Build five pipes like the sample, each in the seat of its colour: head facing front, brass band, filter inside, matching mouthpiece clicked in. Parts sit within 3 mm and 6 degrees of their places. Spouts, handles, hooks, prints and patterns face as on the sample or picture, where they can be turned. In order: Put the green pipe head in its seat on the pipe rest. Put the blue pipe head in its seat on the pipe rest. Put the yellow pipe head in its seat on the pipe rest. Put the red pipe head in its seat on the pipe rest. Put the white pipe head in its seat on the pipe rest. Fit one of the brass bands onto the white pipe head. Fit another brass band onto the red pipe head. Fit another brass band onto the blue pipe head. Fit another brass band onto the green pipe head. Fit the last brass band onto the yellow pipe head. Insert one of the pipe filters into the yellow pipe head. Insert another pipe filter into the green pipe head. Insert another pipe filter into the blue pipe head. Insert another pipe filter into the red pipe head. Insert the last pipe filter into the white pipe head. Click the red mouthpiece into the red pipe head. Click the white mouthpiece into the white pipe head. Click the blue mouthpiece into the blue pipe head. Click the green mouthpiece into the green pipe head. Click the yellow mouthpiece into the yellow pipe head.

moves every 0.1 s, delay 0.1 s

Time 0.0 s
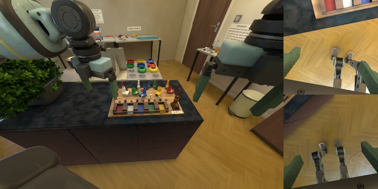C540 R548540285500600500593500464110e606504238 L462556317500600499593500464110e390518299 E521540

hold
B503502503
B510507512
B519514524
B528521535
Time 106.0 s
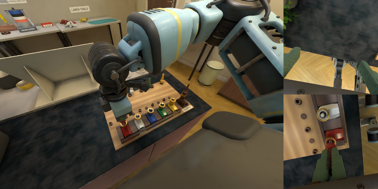C548 R481579290497600499548500412006e552510321 L405553256500600499587500549110e373515189 E471548

R500515500
R500515500
R500514500
R501514500
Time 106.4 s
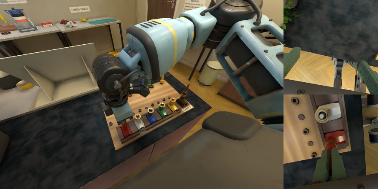C548 R481584290497600499548501412006e551512321 L405552256500600499587500549110e373515190 E471548

R501516500
hold
hold
hold
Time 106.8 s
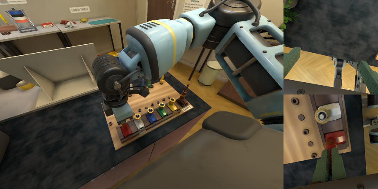C548 R481584290498600499548500412006e551512321 L405553256500600499587500549110e373515190 E471548

R500508500
R500503500
R500501500
hold
hold
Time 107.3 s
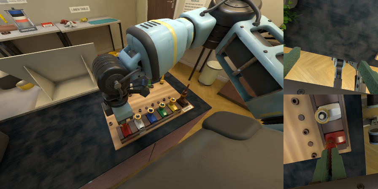C548 R481584290498600499548500412006e551512321 L405553256501600499587500549110e373515189 E471548

R500501500500500500511
hold
hold
hold
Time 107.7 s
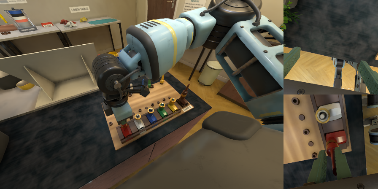C548 R481584290498600499548500412017e551512321 L405552256500600499587500549110e373515189 E471548

R501499499
R500487499
R500470500
R500456500e508477492
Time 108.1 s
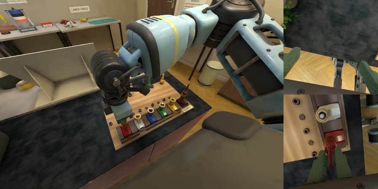C548 R481578290498600499548500412017e553509320 L405553256501600499587500549110e373515189 E471548

R500453503
R500474520500504500500
R501500538500509499500
R503516549500512499500
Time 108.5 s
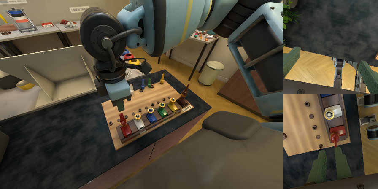C548 R481567298498600499542500409017e557505319 L405552256500600499587500549110e373515189 E471548

R503521552501513500500e510513506
R502522551501512500500
R502522551501512499500
R502522552500513499500
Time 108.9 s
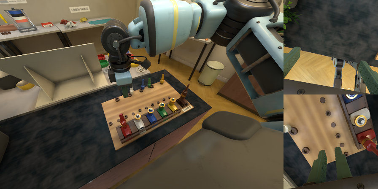C548 R482576321498600500525500403017e560512322 L405552256500600499587500549110e373515189 E471548

R503522552500513499500
R503521551501512500500
R502520550501512500500
R501517541501510500500e489510502
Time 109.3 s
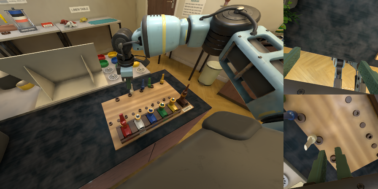C548 R483585343499600500506500400017e558520324 L405553256500600499587500549110e373515189 E471548

R501513531501507499500
R500507516501504500500
hold
hold
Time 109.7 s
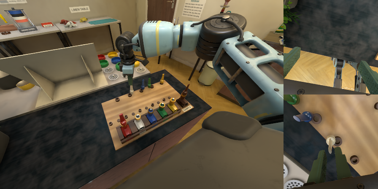C548 R484589351499600500499500400017e555522324 L405553256500600499587500549110e373515189 E471548

R500499500
hold
R500502500500502500500
R500506500500504500500
R500514499
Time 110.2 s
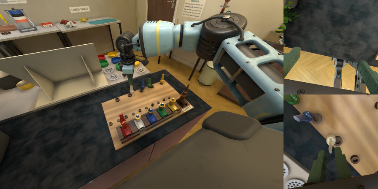C548 R484589351499600500496500400017e555522324 L405553256500600499587500549110e373515189 E471548

R500521499
R501524500
R501522500
R500518500
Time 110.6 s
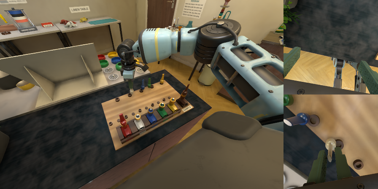C548 R484598351499600500495500400017e555527325 L405553256500600499587500549110e373515189 E471548

R499512500
R500506500
R500502500
hold
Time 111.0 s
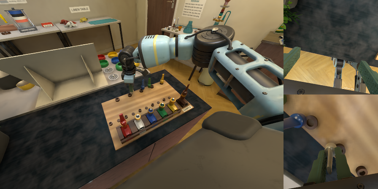C548 R484602351499600500495500400017e554529325 L405553256500600499587500549110e373515189 E471548

hold
R500499500500500500483
hold
hold
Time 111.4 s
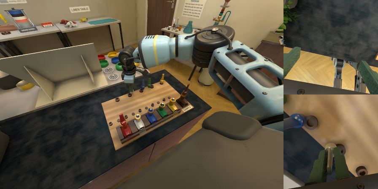C548 R484602351499600500495500400008e554529325 L405553256500600499587500549110e373515189 E471548

hold
R500498500
R500487500
R500475497
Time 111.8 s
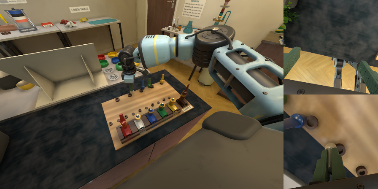C548 R484600351499600500495500400006e555528325 L405553256500600499587500549110e373515189 E471548

R503472483500495499500
R507476469500490499500e515479497
R509479460500488500500
R510480457500488500500
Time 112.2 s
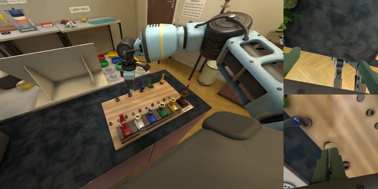C548 R486589340500600501507501400006e561519324 L405553256501600499587500549110e373515189 E471548

R510481456499487500500
R510482456499487499500
R509483455499486499500
R509484454499486500500e509485495
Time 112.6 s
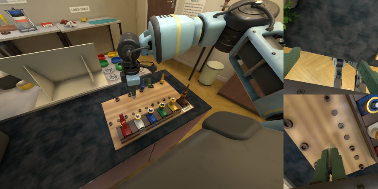C548 R491581320500600501527501404006e567514323 L405552256501600499587500549110e373515189 E471548

R510485454499487500500e506486495
R510487456500487500500e503490496
R508492463499489500500e501493497
R506496472499492500500
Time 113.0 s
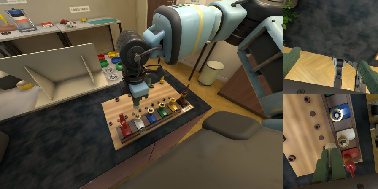C548 R495576302499600501545501411006e569509321 L405553256501600499587500549110e373515189 E471548

R503499485499495500500
hold
hold
R500500500
